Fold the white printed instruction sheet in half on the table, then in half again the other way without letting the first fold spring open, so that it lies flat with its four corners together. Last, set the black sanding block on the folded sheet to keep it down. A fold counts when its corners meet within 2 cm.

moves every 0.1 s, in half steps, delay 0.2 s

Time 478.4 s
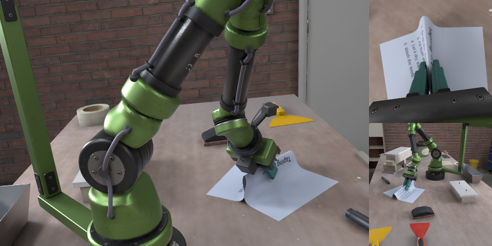C520 R539603434542577549576500435008e516493364

R502480500500498498500
R512474500495494491500
R520468501489488481500
R527462504487484476500
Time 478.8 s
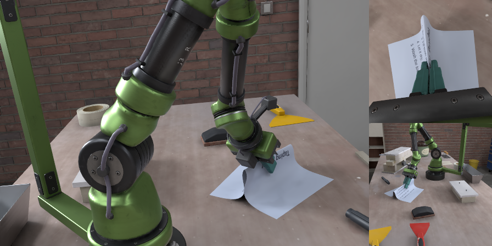C520 R539599434542577549576500435006e512490363

R531458504484484472500
R533454504484482472500
R533454504484482470500
R535454503482482470500
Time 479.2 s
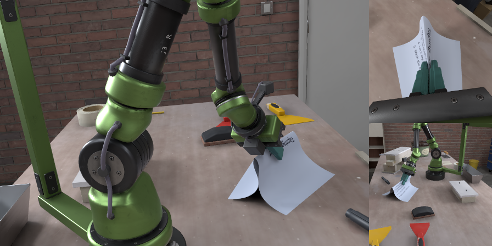C520 R544591434550573546581481444006e501484367

R533454504482482470500
R533454504484482472500
R531456504484484472500
R525462505487486476500
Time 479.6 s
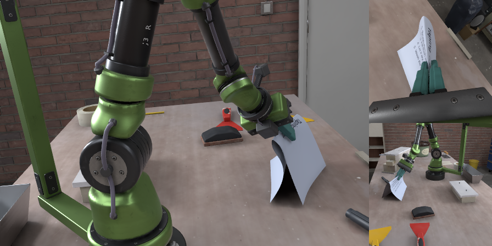C520 R551581435559567545580457459006e491480370

R519470504489488481500
R512484500495494491500
hold
hold
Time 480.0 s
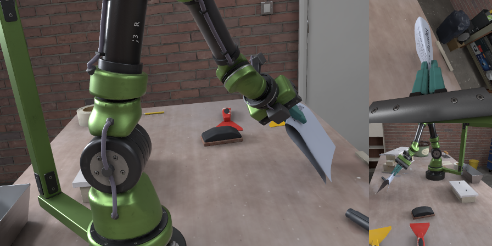C520 R557573436565561545575440473006e486479371

hold
hold
hold
hold
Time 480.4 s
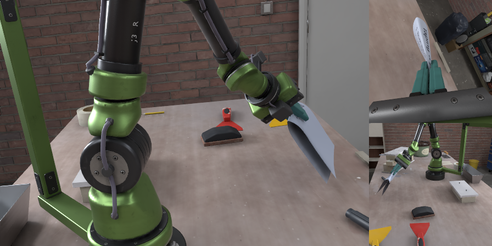C520 R558572436566560545574438474006e486479371

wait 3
R487518508
R472538514
R458554520
R451562523
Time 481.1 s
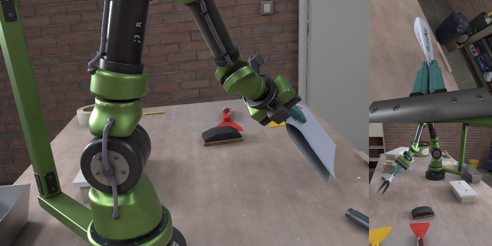C520 R556575437566560545574439474006e487480372

R445568526
R445568526
R443566524e574550557
R442562522
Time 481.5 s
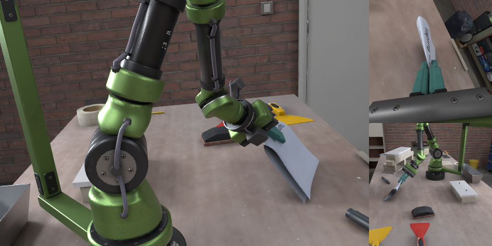C520 R545588442566560545574439474006e501485377

R450552519
R460542515
R471530510
R479520507500500500510
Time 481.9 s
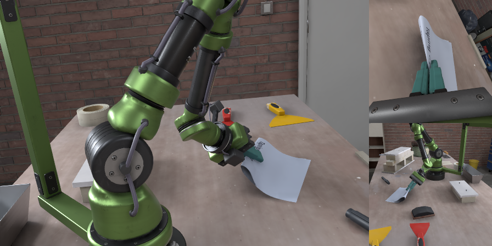C520 R533601446566560545574438474006e514495390

R488508504
R494500503500500500522
R496494503
R496492503500500500528
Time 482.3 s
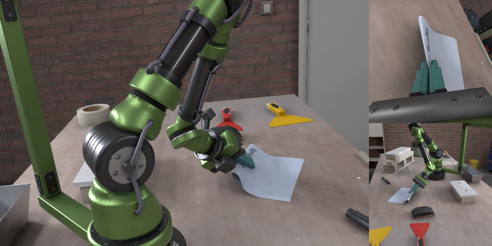C520 R530604448566560545574438474006e515500397

R492490503
R488484504500500502521
R482474504501510506500
R476468505504520512500e476476483
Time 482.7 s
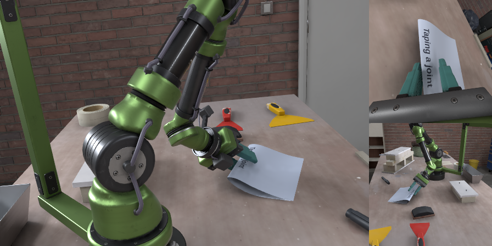C520 R528602448566560545574438474041e514499397

R473466508506526515500
R476468505506530517500
R484476504507532519500
R492486499505532520500
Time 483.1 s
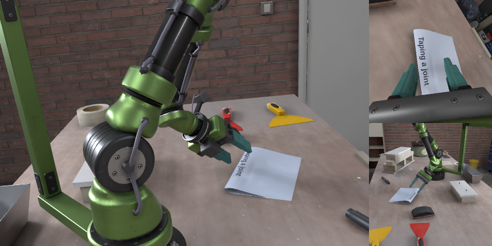C520 R523596450566565537575446461052e509493394

R498494498505530520500
R502500498507530519500
R506502497507532519500e519508493
R504502497504532518500e521510493
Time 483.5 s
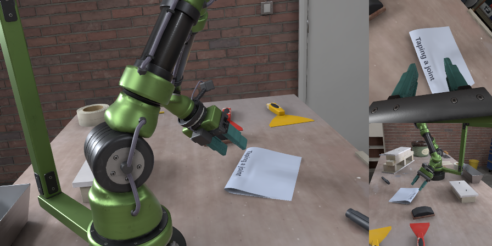C520 R522593450563573525570459442052e507491391

R505502495504530518500
R503502496506530517500
R504500497506530517500
R504500499507530519500
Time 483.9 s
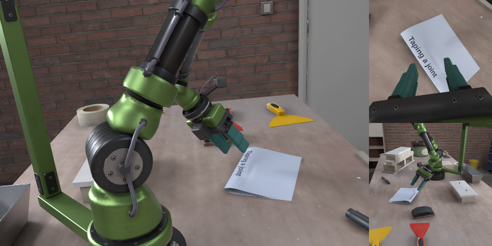C520 R523593449557581514559471425052e510493389

R504502497507532519500
R502502498507532519500
R502500500504530518500e523514491
R504500499504530518500
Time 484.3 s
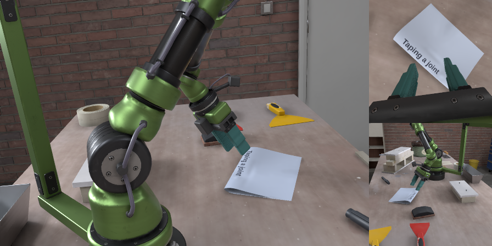C520 R523594448548588505543482412052e514494388

R504502497507532519500
R502502500507530519500
R502500500506530517500
R502500500504530518500
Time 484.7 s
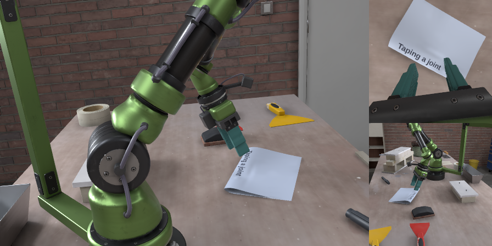C520 R524594448535594500523491403052e518497385

R502500500505532520500
R500500500507532519500
R500500500506530517500
R502498502506530517500e522518483
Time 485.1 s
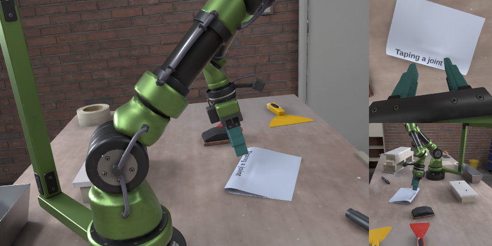C520 R524594448521598497501496400052e522500383

R502498502507530519500
R500500502507530519500
R502500502504526516500
R502500502504520512500
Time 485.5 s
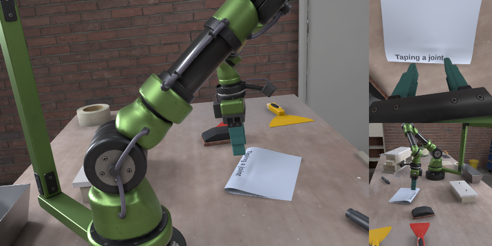C520 R524593449507600498479500402052e526503379

R500500500
R500500500500504502500
hold
hold
